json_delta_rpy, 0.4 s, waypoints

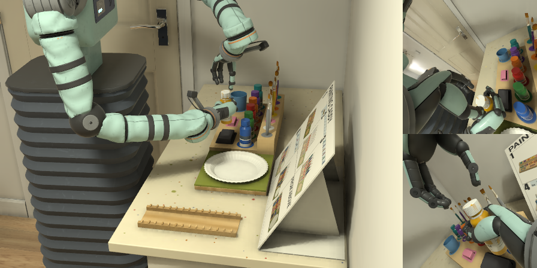R 397 45 158, -17 98 -11, 98 17 2, 0, tips 12 43 100, 18 39 102, 4 29 97. L 403 -1 233, 1 6 -100, 65 -76 -4, 42, tips 13 -12 104, 20 -66 105, 5 -67 105. Base. Camera 544 -1446 780, -13 89 -44, 99 13 -3

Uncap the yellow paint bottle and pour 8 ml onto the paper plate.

{"right": {"position": {"x": 0.1, "y": -0.2, "z": 0.1}, "rotation": {"roll": -0.1, "pitch": 0.0, "yaw": 0.0}, "thumb": {"thumb_x": 12.0, "thumb_y": 22.1, "thumb_z": -14.0}, "index": {"index_x": -2.0, "index_y": -22.5, "index_z": -16.5}, "middle": {"middle_x": 1.0, "middle_y": -6.0, "middle_z": -5.0}}, "left": {"position": {"x": 0.4, "y": 0.5, "z": -7.4}, "rotation": {"roll": 0.2, "pitch": 0.1, "yaw": -0.7}, "thumb": {"thumb_x": 0.1, "thumb_y": 0.1, "thumb_z": 0.0}, "index": {"index_x": 0.0, "index_y": 0.6, "index_z": 0.0}, "middle": {"middle_x": 0.0, "middle_y": 0.7, "middle_z": -0.3}}, "base": {"forward": -0.1, "left": 0.1, "turn_left": 0.0}}
